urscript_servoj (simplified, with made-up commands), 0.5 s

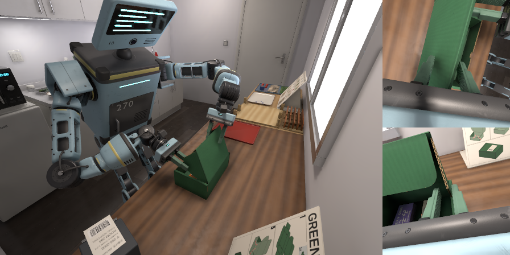R joints 62 30 -65 121 -14 -75 66, 547 -82 132, 93 14 -34, 15 -99 1, 22. L joints 121 30 -100 84 113 -65 -29, 564 76 182, -1 -43 -90, -98 -19 10, 45. Torso joints 432. Base. Camera 879 -470 586, -55 68 -49, 78 63 0
right: servoj([1.0851, 0.5244, -1.1286, 2.1147, -0.2482, -1.3017, 1.1479])
right: rq_move(203)
left: servoj([2.1034, 0.5198, -1.7379, 1.4608, 1.9799, -1.1361, -0.5094])
left: rq_move(151)
set_torso([0.432])
set_base([0.000, 0.000, 0.0000])

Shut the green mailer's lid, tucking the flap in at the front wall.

right: servoj([1.0131, 0.9052, -1.1757, 2.3516, -0.3480, -1.1985, 1.0658])
right: rq_move(182)
left: servoj([2.1153, 0.5501, -1.7677, 1.5664, 1.8775, -1.0568, -0.4543])
left: rq_move(153)
set_base([0.000, 0.000, -0.0003])
